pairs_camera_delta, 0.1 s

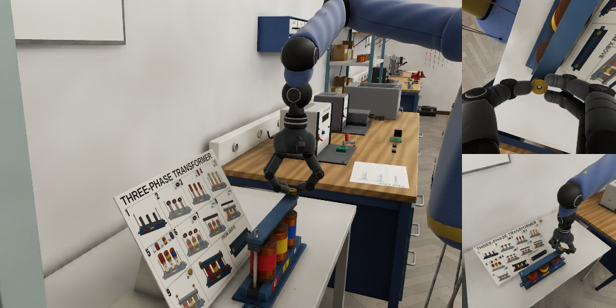R 165 101 1118, -1 97 25, -100 -1 1, 19, tips 0 -22 158, 15 18 159, -15 20 160. Base. Camera 551, 1 -97 -26

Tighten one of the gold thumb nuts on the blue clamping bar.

position x=+0 y=+1 z=+1 rotation rx=-0.2 ry=+6.8 rz=+1.8 grip=-15 thumb thumb_x=+0 thumb_y=+7 thumb_z=-3 index index_x=+0 index_y=-5 index_z=-3 middle middle_x=+0 middle_y=-8 middle_z=-4 | base forward=+0 left=+0 turn_left=+0.0
